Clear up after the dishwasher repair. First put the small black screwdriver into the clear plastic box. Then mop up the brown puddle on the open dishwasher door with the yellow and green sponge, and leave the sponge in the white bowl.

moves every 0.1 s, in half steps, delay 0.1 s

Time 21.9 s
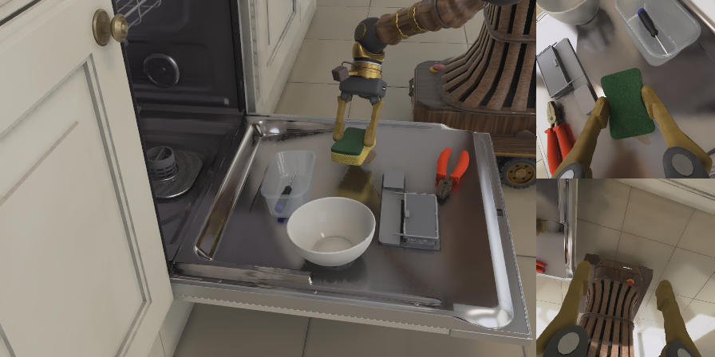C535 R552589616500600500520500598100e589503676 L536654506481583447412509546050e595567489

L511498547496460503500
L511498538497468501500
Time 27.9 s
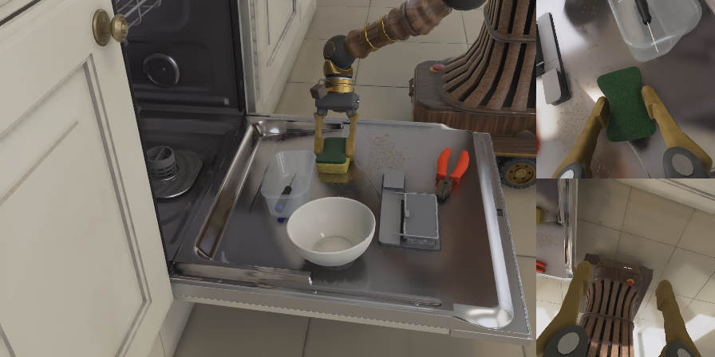C535 R552589616500600500520500598100e589503676 L525665512489583445407511534050e586575509

L429504541504544500500
L431504546504544500500
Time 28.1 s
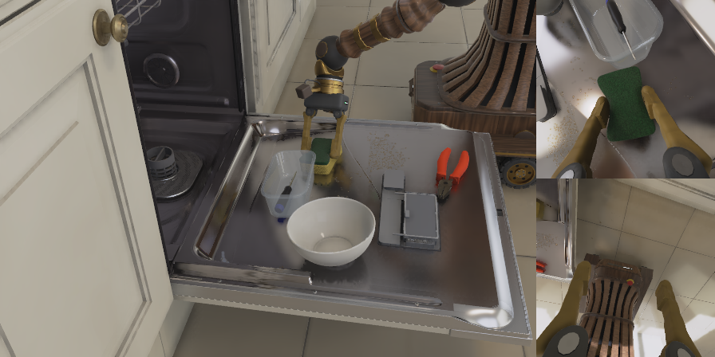C535 R552589616500600500520500598100e589503676 L518666514482583447412511546050e583575513

L434504548504544500500
L447502546504542500500
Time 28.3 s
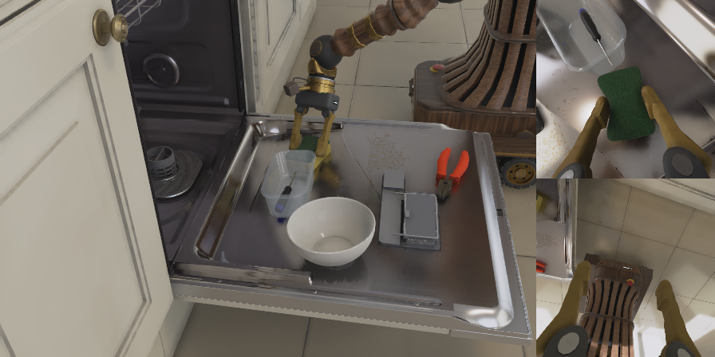C535 R552589616500600500520500598100e589503676 L511667518476584451419510558050e581574518

L492498551503524502500
L543496551502504501500e513516501
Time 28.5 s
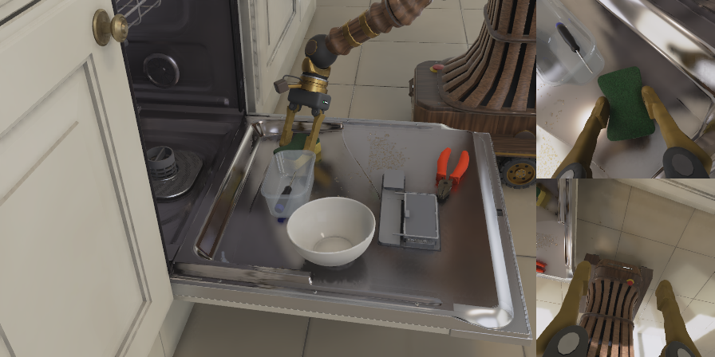C535 R552589616500600500520500598100e589503676 L506667522470585456427510568050e580574522

L580494537499484502500e523520483
L594492520497470501500e525522484
